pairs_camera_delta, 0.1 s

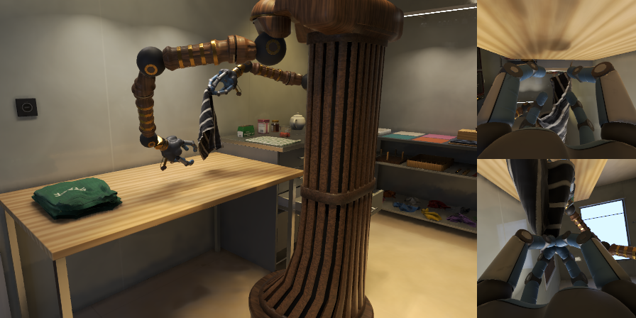R -144 -377 1864, -65 62 -44, 6 -53 -84, 5, tips 0 -15 174, 12 -3 173, 2 10 172, -12 -2 173. L -266 -23 1792, 53 25 81, -75 58 31, 65, tips 0 43 179, 43 0 179, 0 -42 179, -42 0 179. Base. Camera 1319, 0 -98 -22

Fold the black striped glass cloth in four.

R: position x=+0 y=-7 z=-2 rotation rx=+0.0 ry=-0.1 rz=+0.0 grip=-5 thumb thumb_x=+0 thumb_y=+20 thumb_z=-14 index index_x=-30 index_y=+2 index_z=-23 middle middle_x=-2 middle_y=-29 middle_z=-23 ring ring_x=+31 ring_y=+2 ring_z=-24 | L: position x=+0 y=-4 z=+19 rotation rx=+1.3 ry=-2.7 rz=-1.6 grip=-1 thumb thumb_x=+0 thumb_y=-1 thumb_z=-1 index index_x=+0 index_y=+0 index_z=+0 middle middle_x=+0 middle_y=+0 middle_z=+0 ring ring_x=+0 ring_y=+0 ring_z=+0 | base forward=+0 left=+0 turn_left=+0.0
